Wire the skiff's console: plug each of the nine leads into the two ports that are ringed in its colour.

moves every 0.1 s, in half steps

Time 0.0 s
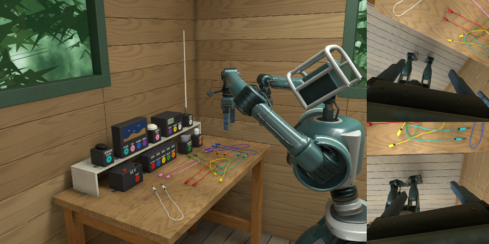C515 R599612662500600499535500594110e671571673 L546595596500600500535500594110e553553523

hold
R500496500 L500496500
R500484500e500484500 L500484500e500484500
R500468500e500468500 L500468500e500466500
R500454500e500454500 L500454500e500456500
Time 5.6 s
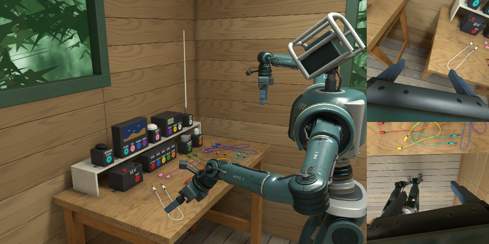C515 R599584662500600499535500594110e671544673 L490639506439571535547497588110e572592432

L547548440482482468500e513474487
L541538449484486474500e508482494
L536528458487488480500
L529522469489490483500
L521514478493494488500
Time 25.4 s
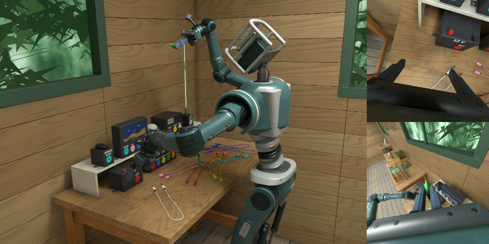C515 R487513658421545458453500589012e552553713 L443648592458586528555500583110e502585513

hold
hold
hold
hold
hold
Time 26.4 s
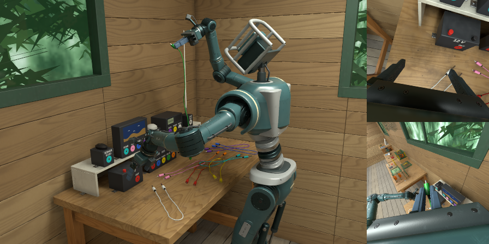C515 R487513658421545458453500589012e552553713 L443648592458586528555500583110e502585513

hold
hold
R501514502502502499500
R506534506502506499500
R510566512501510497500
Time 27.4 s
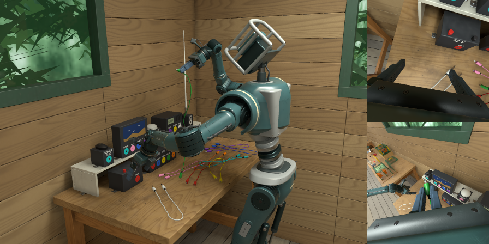C515 R494547667419553476471500596012e558575726 L443647592458586528555500583110e502585513

R542638556507530471500e554544546
R544636560505530471500e564530547
R545636561502532470500e572524548
R545634561501530473500e571530539
R541628566500530478500
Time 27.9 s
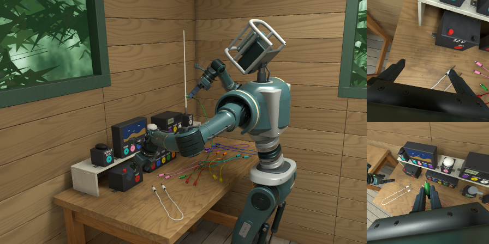C515 R506582683431573499499500600012e575585737 L443648592458586528555500583110e502585513

R540626572500528481500
R537624579498528487500
R535620580499528491500
R536620581499528491500
R535618582499528491500
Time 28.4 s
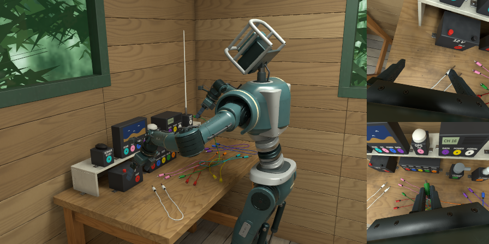C515 R515615703442580514524500597012e599599743 L443647592458586528555500583110e502585513

R535620582499528491500
R534620581498526494500
R530620578498526494500
R522614577497524495500
R500608569496520493500
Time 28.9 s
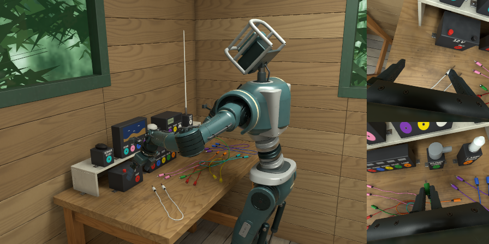C515 R523646724452584525546500589012e618606741 L443647592458586528555500583110e502585513

R478600565497516495500
R459588551498510497500
R451578539498506497500
R456564528
R469550518
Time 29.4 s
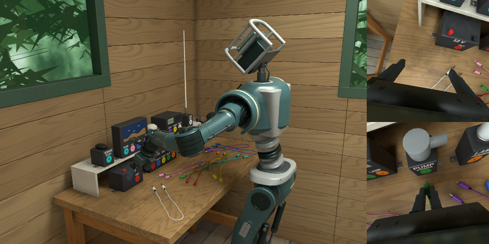C515 R514669737458587527554500584012e611614737 L443648592458586528555500583110e502585513

R481534508
R489520502
R496508501
hold
hold
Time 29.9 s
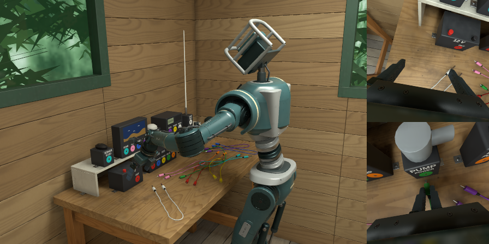C515 R512674738458586527554500584012e609617736 L443648592458586528555500583110e502585513

hold
hold
R499498498
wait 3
R499500506
R497502509
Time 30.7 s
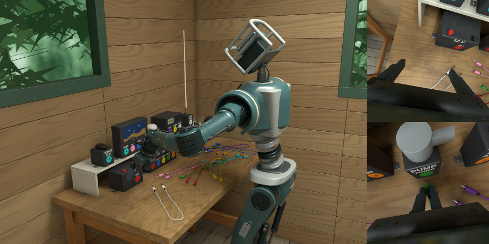C515 R512674738458586527554500584012e609617736 L443648592458586528555500583110e502585513

R493502512
R488500510
R483498514
R477498515
R474496519
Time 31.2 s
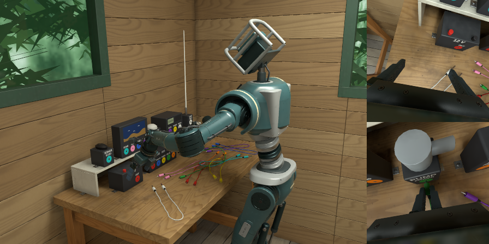C515 R508674741458587527554500584012e606617736 L443647592458586528555500583110e502585513

R472494519
R476494518
R479494516
hold
hold
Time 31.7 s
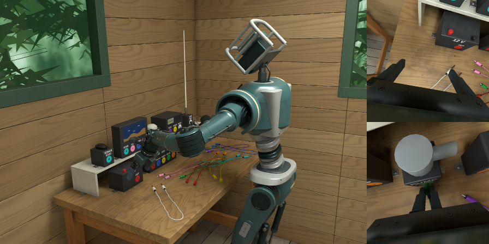C515 R507674742460588525553500585012e604617735 L444647592458586528555500583110e502585513

hold
hold
hold
hold
hold
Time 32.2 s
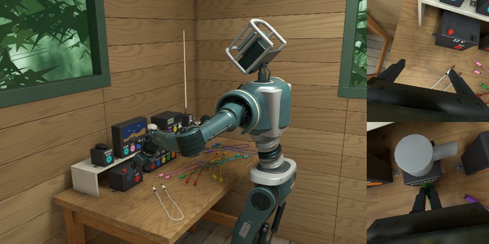C515 R507674742460588525553500585012e604617735 L444647592458586528555500583110e502585513

hold
hold
hold
hold
hold
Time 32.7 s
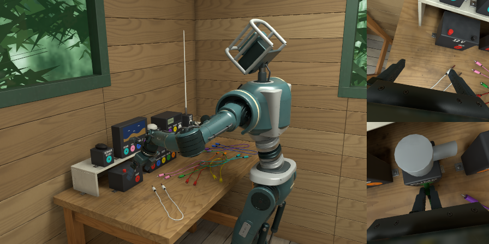C515 R507674742460588525553500585012e604617735 L444647592458586528555500583110e502585513

hold
hold
hold
hold
R485496510
R492498505
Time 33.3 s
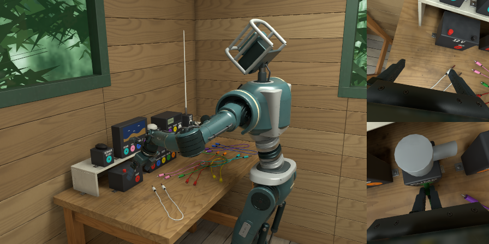C515 R507674742460588526554500584012e604617735 L444647592458586528555500583110e502585513

R495498503
R498500501502500503514
hold
hold
R502500499
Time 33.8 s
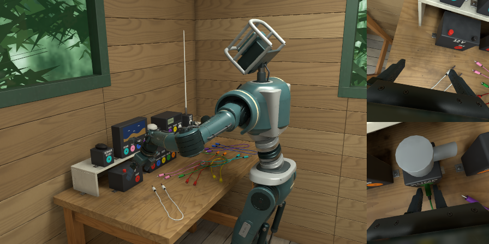C515 R507674742458587527554500584026e605617735 L443648592458586528555500583110e502585513

hold
R507494496
R515486490
R528470481
R539454472500496500500
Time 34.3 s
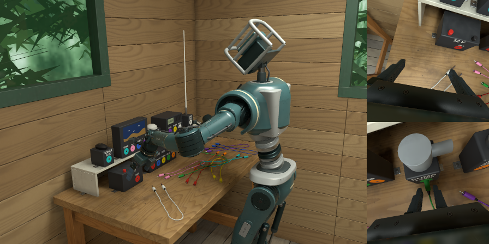C515 R510671740458587527554500584026e608616736 L443648592458586528555500583110e502585513

R545442459500492500500e541468519
R541440442500486500500
R522454421500476500500
R497474401500464500500
R472496384499456498500
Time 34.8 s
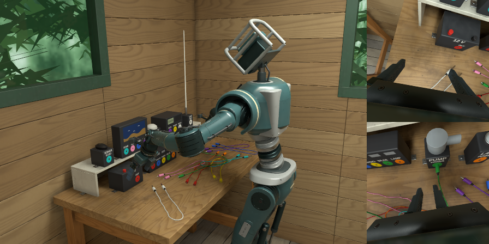C515 R517659723453586519538500592026e614611739 L443647592458586528555500583110e502585513

R457510375499450498500
R450516373500448500500
R451518370500448500500e424526476
R451516370500448500500e421522471
R452516369500448500500e419520464
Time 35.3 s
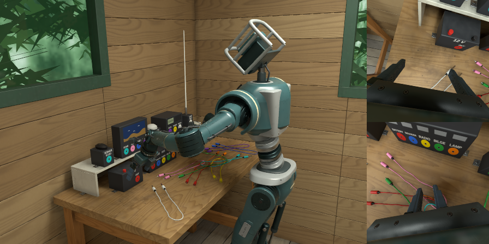C515 R506662690450587497493500600026e596619733 L443648592458586528555500583110e502585513

R452516369498448501500e417518457
R454516372500450500500
R459514383500454500500
R465512399500460500500
R476510430498472501500
